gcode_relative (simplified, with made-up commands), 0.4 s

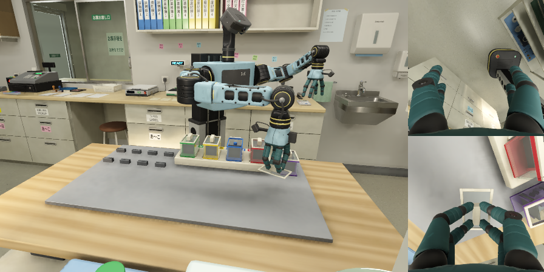R 567 -260 938, 1 0 -100, -22 97 0, 8, tips 18 -11 130, 19 13 130, -19 12 130, -19 -11 130. L 301 420 1065, 0 0 -100, 0 -100 0, 112, tips 19 66 131, 19 -66 131, -19 -66 131, -19 66 131. Base. Camera 961 -855 1281, -74 58 -34, 61 79 0

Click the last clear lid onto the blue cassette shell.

T1 G91 G1 X-96.9 Y7.0 Z46.2 A0.3 B-0.2 C-29.9 S0.0
